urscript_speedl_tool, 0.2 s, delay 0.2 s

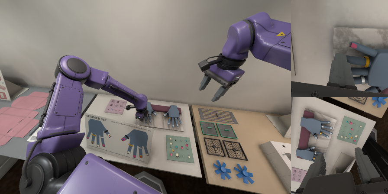R 266 282 293, 0 100 0, 37 0 -93, 60. L -27 635 372, 0 100 0, 30 0 95, 0. Base. Camera 706, 0 73 69, 100 0 0

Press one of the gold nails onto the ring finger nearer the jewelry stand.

speedl(in_tool([0.000, 0.000, 0.000, 0.00, 0.00, 0.00]), a=5) # right
rq_move(92) # right
speedl(in_tool([0.000, 0.000, -0.030, 0.00, 0.00, 0.00]), a=5) # left
rq_move(254) # left
set_base([0.000, 0.000, 0.00])
